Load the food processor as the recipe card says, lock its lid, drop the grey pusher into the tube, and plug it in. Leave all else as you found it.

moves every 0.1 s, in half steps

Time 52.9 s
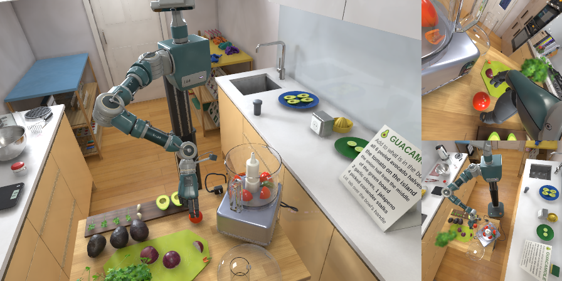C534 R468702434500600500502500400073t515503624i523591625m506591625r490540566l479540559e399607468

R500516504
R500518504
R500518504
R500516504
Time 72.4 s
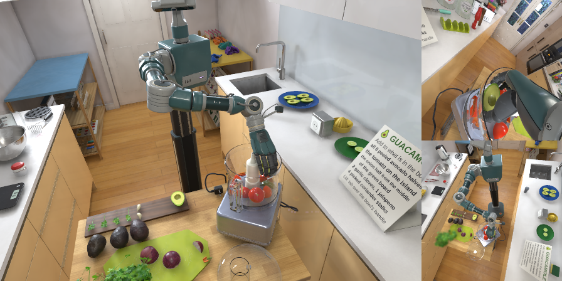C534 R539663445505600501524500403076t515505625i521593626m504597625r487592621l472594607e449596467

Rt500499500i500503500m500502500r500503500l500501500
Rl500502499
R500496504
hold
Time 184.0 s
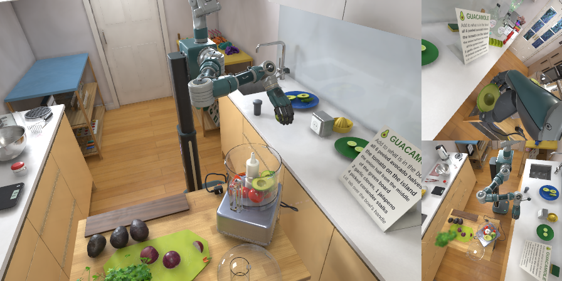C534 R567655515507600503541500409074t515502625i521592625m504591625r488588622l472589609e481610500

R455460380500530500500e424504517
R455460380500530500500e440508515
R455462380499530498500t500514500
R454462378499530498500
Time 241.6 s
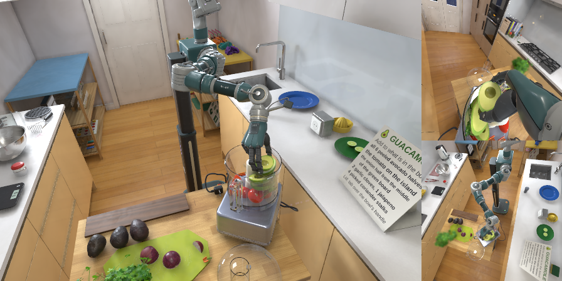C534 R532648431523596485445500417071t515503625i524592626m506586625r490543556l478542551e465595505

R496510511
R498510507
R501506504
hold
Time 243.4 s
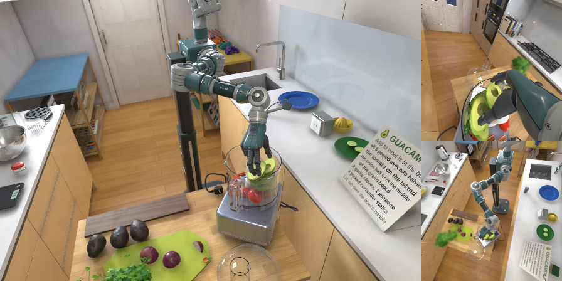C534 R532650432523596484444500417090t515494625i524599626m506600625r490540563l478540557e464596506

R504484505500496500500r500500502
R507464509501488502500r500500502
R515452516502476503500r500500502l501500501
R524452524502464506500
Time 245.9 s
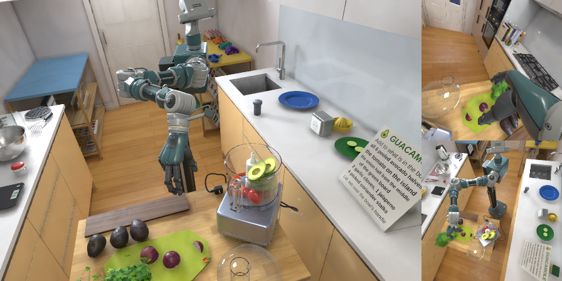C534 R464634398519598490454500411090t515494625i524599625m506600625r490540566l479539560e417592491

B481468432
B483471440
B486476449
B490481461
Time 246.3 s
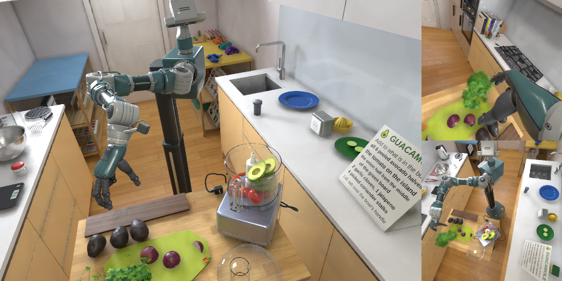C534 R422634388517598487440500420090t515494625i524599625m506600625r490540566l479539560e391592488

B493488475
B497495490
hold
hold
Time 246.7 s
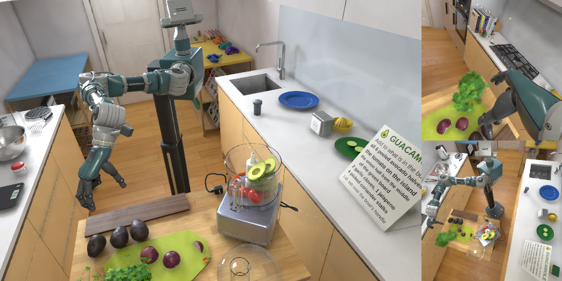C534 R416634387517598487437500422090t515494625i524599625m506600625r490540566l479539560e385592488

hold
hold
hold
hold
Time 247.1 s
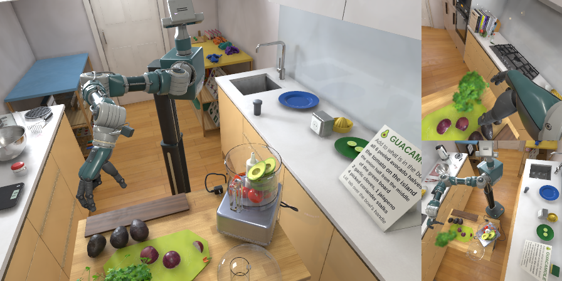C534 R416634387516598487437500422090t515494625i524599625m506600625r490540566l479539560e385592488

hold
hold
R514518503501486503500t500504500i500495500m500495500
R527538503502472505500
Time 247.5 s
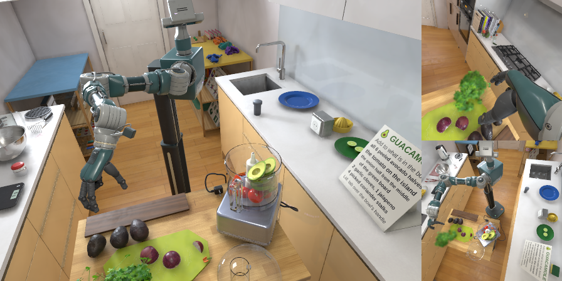C534 R417637387516598488443500418084t515497625i523596626m506597625r490540566l479539560e385593488

R537558502502458505500i500496500m500495500
R545570503504448508500t500503500i500498500m500497500
R551578505504444508500t500501500i500499500m500499500
R553582506501442509500t500506501i500497501m500497500r500500499l500501498
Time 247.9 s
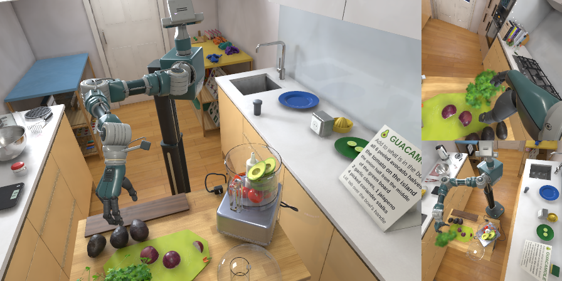C534 R426652388514599497478500403078t515500625i523593626m506593625r490540566l479539560e384599487

R550582507501440509500t500499500i500501500m501500500r500500501l500501500
R550582507501440509500t500504500i500498500m500497500r500500499l500500499
R553582506499442510500t500510500i500495500m500494500r500500497l500500498e516546474
R553582506497442509500t500516500i500492500m500492499l501500497
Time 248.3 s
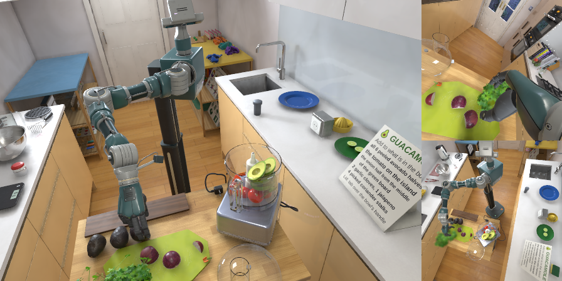C534 R435668389508600501516500401069t515505625i523590626m506590625r490540564l478539558e386607483

R552580508497440509500t500497500i500502500m500502500r500500502l501500501
R549580506497442509500t500490499m500506500r500500502l500500502
R547580506495446507500r500500502e530556470
R540578506495454507500l500500501e531562473
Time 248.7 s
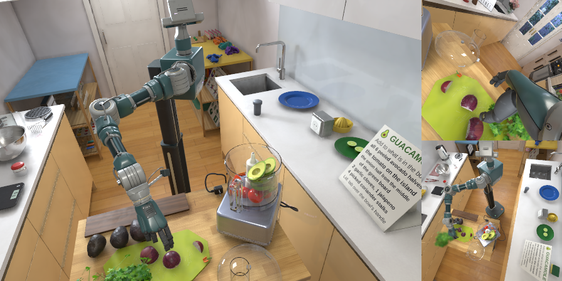C534 R447688390501600501559500419075t515502625i523592626m506592625r490540565l478539559e391616477

R526566505496470505500e523546483
R511548504497486501500
R503526503
R503508503500498500500
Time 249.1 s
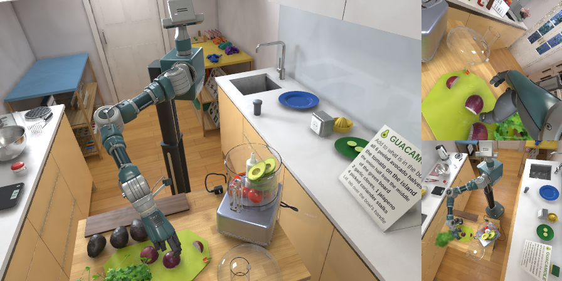C534 R449698390500600500567500426076t515501624i523592626m506592625r490540566l479539560e394623475

hold
hold
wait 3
R501500504
hold
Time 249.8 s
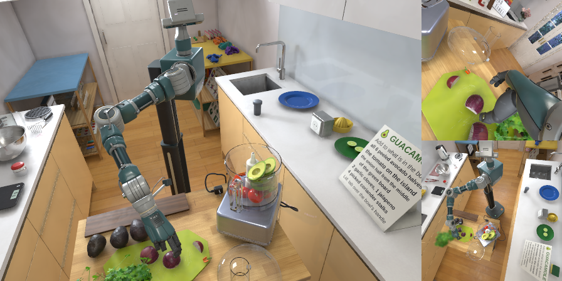C534 R449698390500600500567500426076t515501624i523592626m506592625r490540566l479539560e394623475

hold
R501498503
hold
R501502503
R500528506500498500500
R500554511500496500500
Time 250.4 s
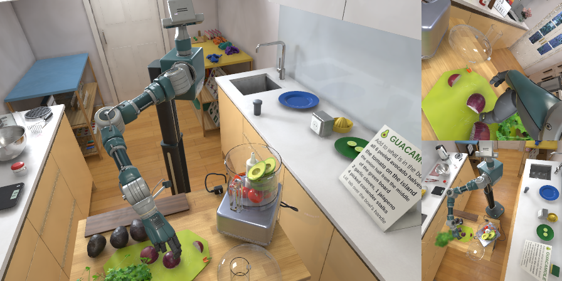C534 R448702391500600500568500427076t515501624i523592626m506592625r490540566l479539560e394624475

R500568511499496502500
R500568506499496502500
R501556504
R501540504
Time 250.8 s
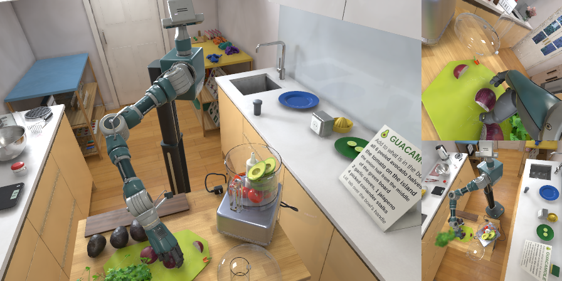C534 R448715391500600500570501428076t515501624i523592626m506592625r490540566l479539560e397631474

R501522503498500499500
R501508503
hold
hold
Rt500503500m500497500
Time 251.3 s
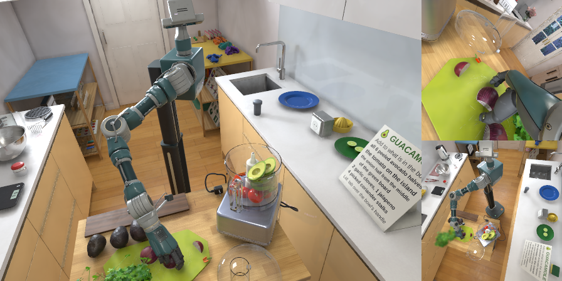C534 R448718391500600500570500429076t515501624i523592626m506592625r490540566l479539560e398633474

Rt500509500i500494499m500491500
Rt500512500i500490499m500488500
Rt500512500i500490500m500488500
Rt500511500i500488500m500488500
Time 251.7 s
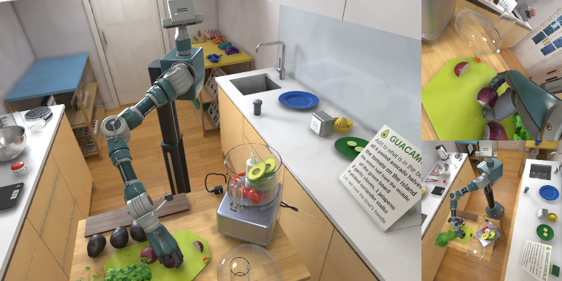C534 R448718391500600500570500428054t515513624i523583625m506580625r490540566l479539560e398633474

Rt499500500i500499500m500499500
Rt500505499i500497499m500498499r500500499l500500499
Rt501512498i500496499m500495498r500500497l500500497
Rt501516497i500493499m500493498l501500497
Rt500514498m500492499r500500497
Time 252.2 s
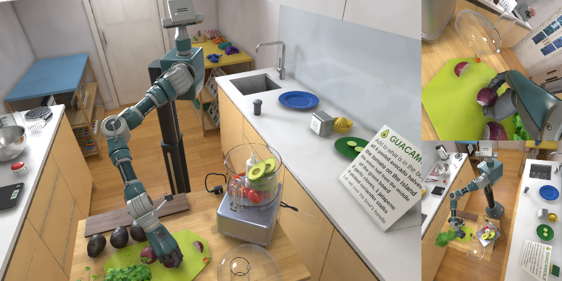C534 R448718391500600500570500428045t516518624i524577625m506577625r490540564l479539558e398633474

R503494503t500516497i499491499m500489498r500500497l501501498
R505470504l500500498
R513442505r500500497l500500498
R534418506500498500500l500500498
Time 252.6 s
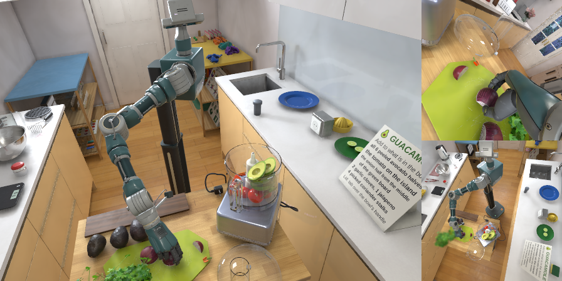C534 R449714391500600500570500428043t515518624i524575625m506577625r490540561l479540555e396629474

R556404505500494500500r500501497l500501498
R577400504500492500500
R592406505502492501500
R595410506502492501500r499501499l500501498e535476468
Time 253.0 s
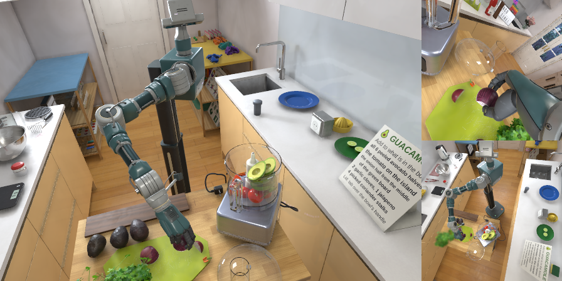C534 R464691392500600500573500432043t515518624i524575625m506577625r491541557l479540553e398619470

R595408506500490500500e539486467
R594408505500490500500e544488467
R594408505500492500500t501516497r500501499
R594408505500492500500
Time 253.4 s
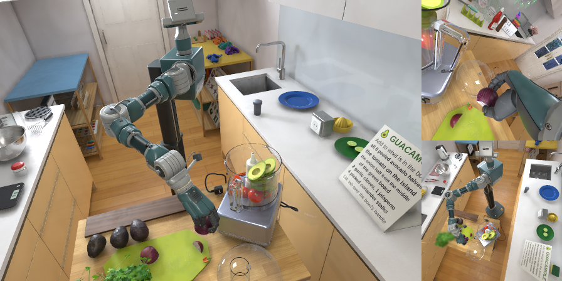C534 R481674392500600500577500437043t515518624i524575625m506577625r490542557l478541551e406615464

R594408505500492500500
R594408505500490500500
R592408509500490500500
R593410520500490500500
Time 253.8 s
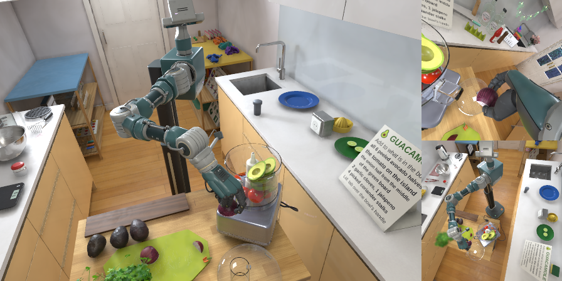C534 R504652392499600500582501443043t515518624i524575625m506577625r490542556l478541551e420613456

R592416532501490498500
R589428555501490498500
R584440576498490499500
R572456597498490499500
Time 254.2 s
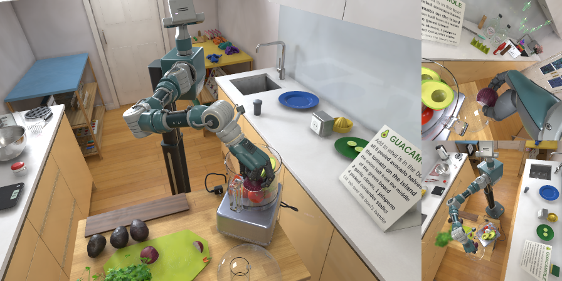C534 R523637402500600500586500449043t515518624i524575625m506577625r490542556l478541551e433610452

R559472610500490500500
R544488611500490500500
R534496601500492500500
R523498578
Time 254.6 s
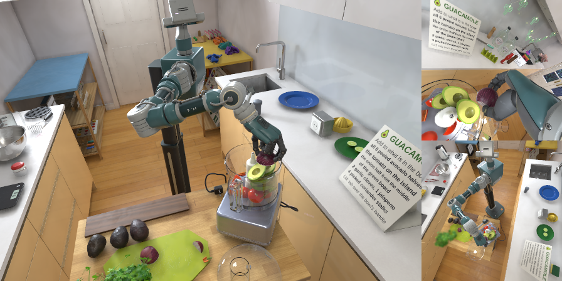C534 R533633422500600499589500455043t515518624i524575625m506577625r490542556l478541551e436610451

R516498552503496499500
R507498528
R502498513
R498498506500500500500
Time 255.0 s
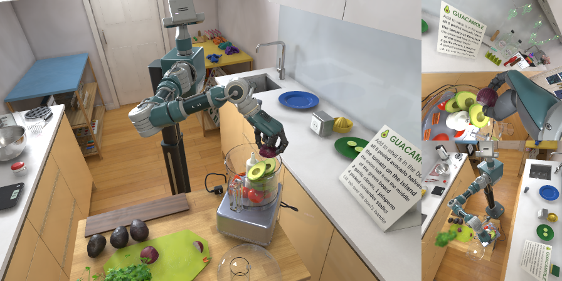C534 R537633431500600500590500456043t515518624i524575625m506577625r490542556l478541551e437610451

hold
R499498504
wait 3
R497498503
R494498504
hold
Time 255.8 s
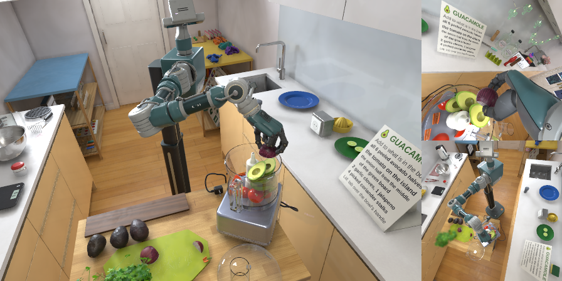C534 R536633431500600500590500456043t515518624i524575625m506577625r490542556l478541551e437610451

hold
hold
R496518501
R492536499
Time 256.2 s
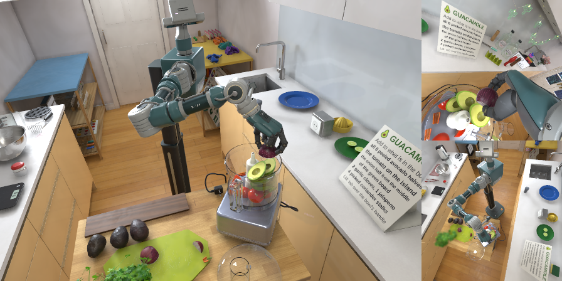C534 R536635431500600500590500456043t515518624i524575625m506577625r490542556l478541551e436610451

R490550499
R494552500
R496544501
R499532504
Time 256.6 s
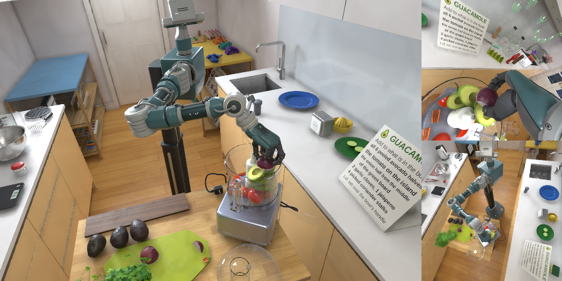C534 R535645431500600500590500456043t515518624i524575625m506577625r490542556l478541551e433610452

R498516506
hold
R497500503
hold
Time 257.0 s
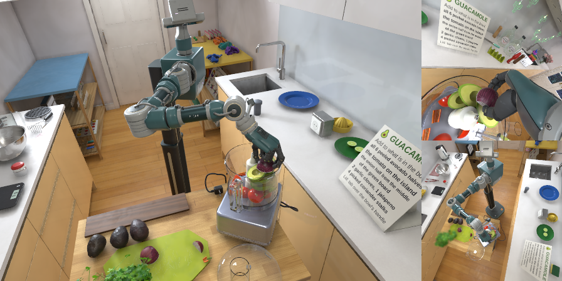C534 R535648431500600500590500456043t515518624i524575625m506577625r490542556l478541551e432610452

hold
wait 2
R499500504
R499504504
R499506504
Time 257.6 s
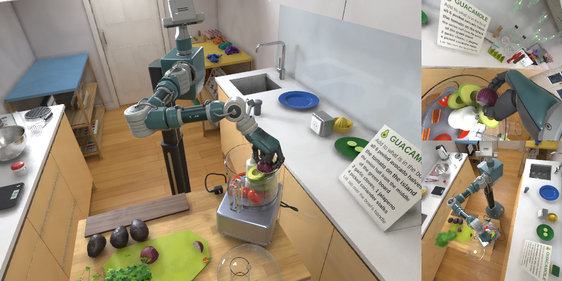C534 R535648431500600500590500456043t515518624i524575625m506577625r490542556l478541551e432610452

R499506504
R499504504
R497502503
hold
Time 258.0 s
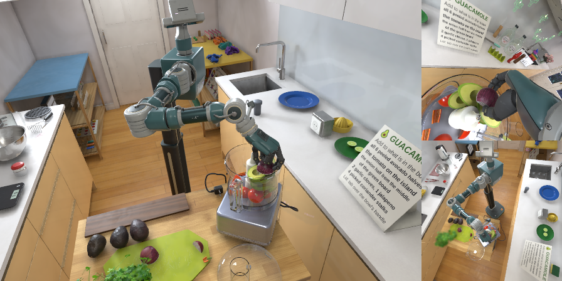C534 R535650431500600500590500456043t515518624i524575625m506577625r490542556l478541551e432610452

hold
hold
R499500502
R499504502t502516498m499489497r500501500
R499506504
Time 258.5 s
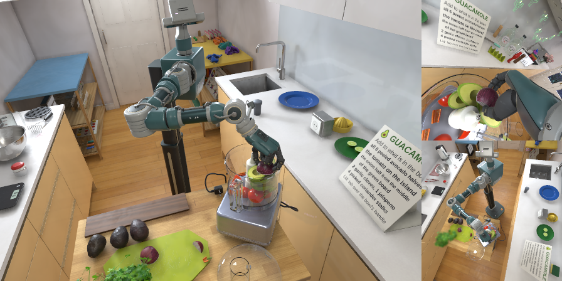C534 R535650431500600500590500456043t515518624i523575625m506576625r490542556l478541551e432610452

R499498504
hold
hold
hold
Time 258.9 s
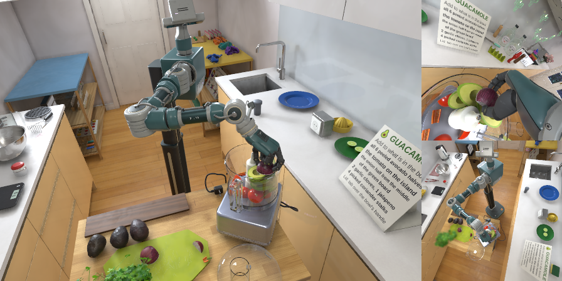C534 R535650431500600500590500456043t516517625i523575625m505576625r490543556l478541551e432610452

hold
Rt500517496
Rt500516497i500494499m500491497
Rt500507499i500497500m500496499
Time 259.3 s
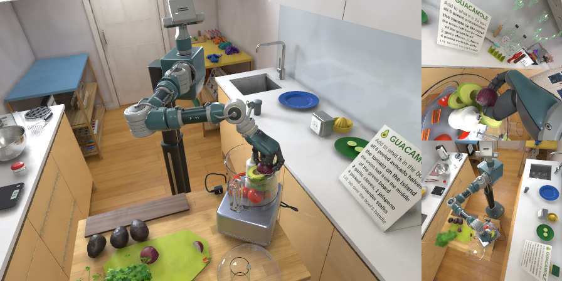C534 R535650431500600500590500456043t516517624i523575625m505576625r490543556l478541551e432610452

Rt500499500i500501500m500501500
R499496504t500499500
Rt500499500i500502500m500502500
R499498504t500498500i500503500m500503500
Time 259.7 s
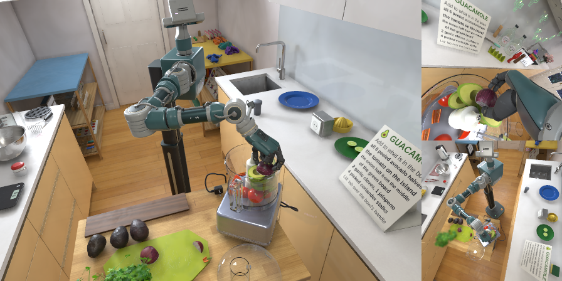C534 R535650431500600500590500456046t516515624i524577625m505577625r490543556l478541551e432610452

Rt500496500i500504500m500505500
Rt500491500i500509500m500512500r500498503l500500503
Rt499487500i500514501m501520500r500497504l500499503
Rt499488500i500513501m501525500r500498506l501498506
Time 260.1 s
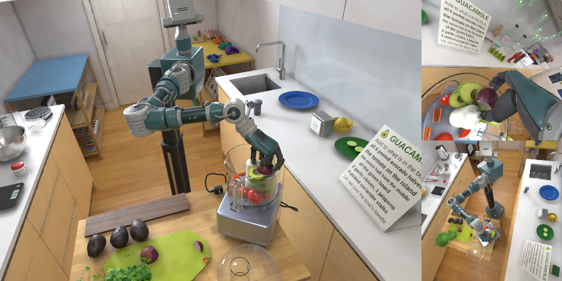C534 R534650431500600500590500456065t515504625i524586626m506581624r490540560l478541554e432610452

Ri500512500m501526499l500499504
Ri500510499m501526499r500500502l500500503
Ri500510498m501526498r500500502l500500502
Rm501527498r500500502
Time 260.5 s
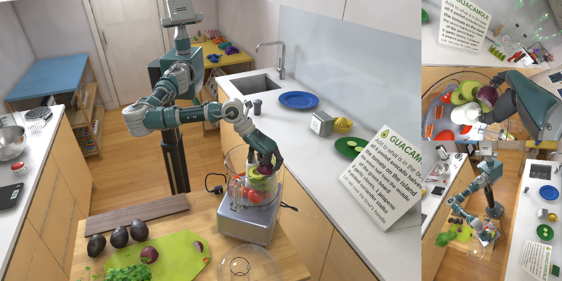C534 R533650432499600500590501456075t515499625i524591626m506586625r490540564l478540558e431610452

Ri500510498m501528497r500500502
Rm500529497r500500502l501500501
R515496495i500510498m500531496
R512478489499502497500i500510498m500532496
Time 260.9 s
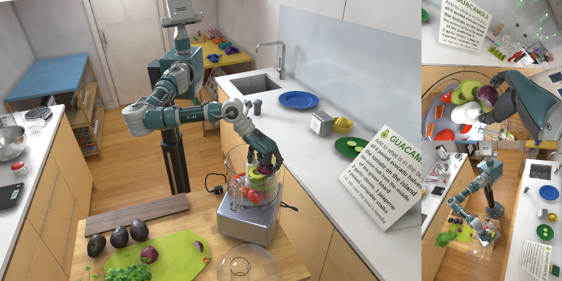C534 R532650432499600501590502456076t515499625i524593626m507588625r490540566l479540559e432610452

R511454481499506497500i499511498m500533495
R493454453498520499500i500507499m499522496
R469468425500536500500i500496501m500486503
R449484404500548500500i500493502m500478505
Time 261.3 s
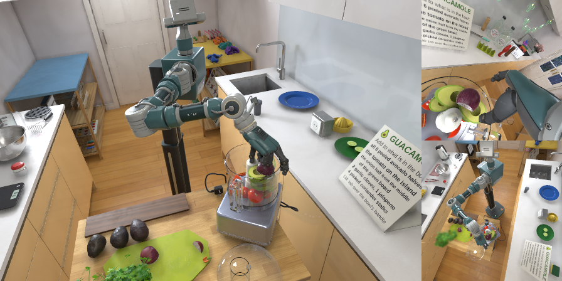C534 R531642419500600501580501440090t515499625i524599625m507608624r490540566l479540559e433610452

R446500394498552499500i500494501m500481503
R449518393498556499500
R454536395498556499500
R458556403498556499500m500499500
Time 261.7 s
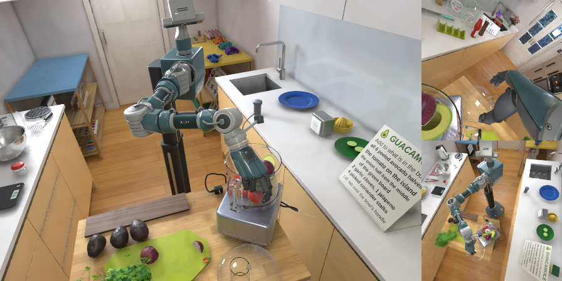C534 R520647395500600500549500413081t515499625i524594625m506595625r490540566l479540559e432610452

R460570408498554499500
R461578412499554502500
R462580415499554502500
R464576422498552499500
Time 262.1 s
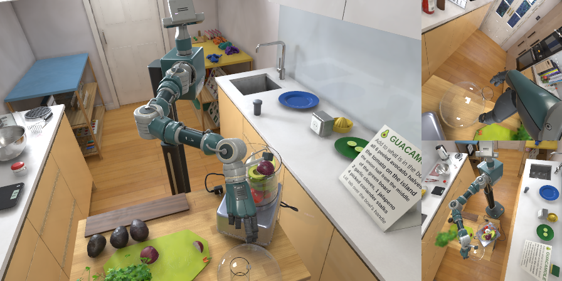C534 R512662378500600501516501401081t515499625i524594625m506595625r490540566l479540559e440611450

R468568429496546499500
R474554446497536501500
R480538466497526501500
R489520483498514499500e533504497
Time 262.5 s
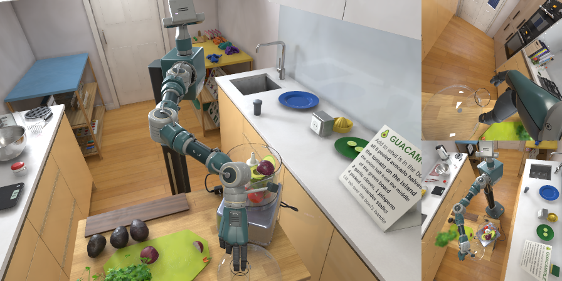C534 R507674365500600500488500401081t515499625i524594625m506595625r490540566l479540559e450615449

R494508494498506499500
hold
hold
hold
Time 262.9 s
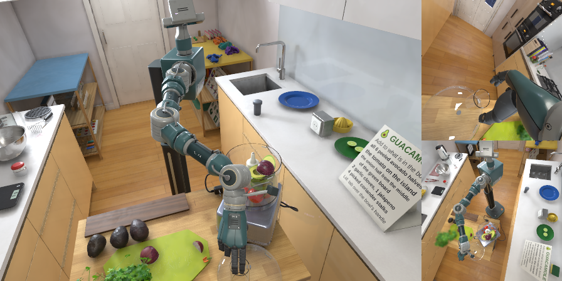C534 R506675364500600500485500401081t515499625i524594625m506595625r490540566l479540559e452614449

R498526499500496500500
R496554492502492501500
R496564494
R498560499500496500500
